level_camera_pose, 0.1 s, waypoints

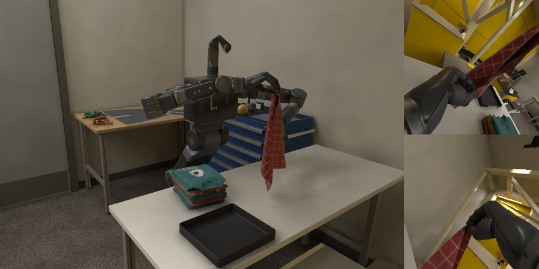R 311 184 1259, 83 55 -2, 55 -83 -4, 0, tips 15 42 123, 21 55 125, 4 50 126, -12 47 122, -28 49 109. L 334 446 1358, -73 24 -64, -66 -1 75, 0, tips 15 -44 122, 20 -56 125, 4 -54 123, -13 -52 122, -27 -53 109. Base. Camera 1482, 0 29 96, 100 -2 0
R578546565583555498555417496000t500500500i500500500m500500500r500500500l500500500 L584611589427524436434499575000t500500500i500500500m500500500r500500500l500500500 B500500500

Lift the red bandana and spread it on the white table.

R577546564583556495556417493000t502513495i499491497m500495497r500501500 L586611590423522440438499578000t502490496i500509497m500501500r500499500l499499500 B500500501
